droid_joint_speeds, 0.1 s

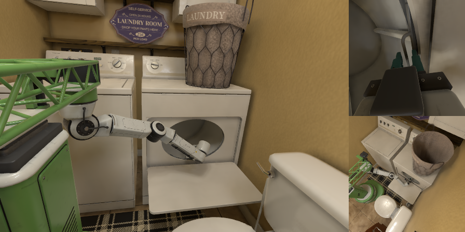R joints 58 76 129 39 115 74 151, 701 -607 411, 72 9 -68, -69 0 -73, 28. Torso joints 19. Camera -379 -248 1089, 93 -18 -31, -18 -98 5

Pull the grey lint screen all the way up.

[0.00, 0.00, 0.00, 0.00, 0.00, 0.00, 0.00, 1.00, 0.000]
